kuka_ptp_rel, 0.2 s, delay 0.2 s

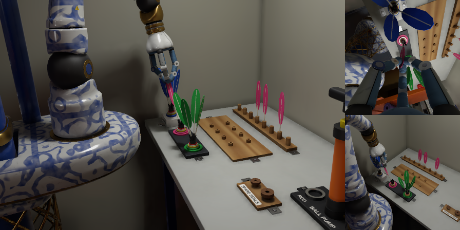R joints -52 5 -20 127 -16 51 95, 368 122 195, 11 -22 -97, 58 -78 24, 1, tips 0 -9 147, 7 4 147, -7 5 147. Torso joints 533. Base. Camera -19 -911 475, 34 88 -35, 92 -38 -6

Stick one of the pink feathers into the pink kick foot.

PTP_REL {A1 0.12, A2 0.26, A3 -0.04, A4 0.14, A5 0.03, A6 -0.41, A7 -0.09}
GRIP(0.0)
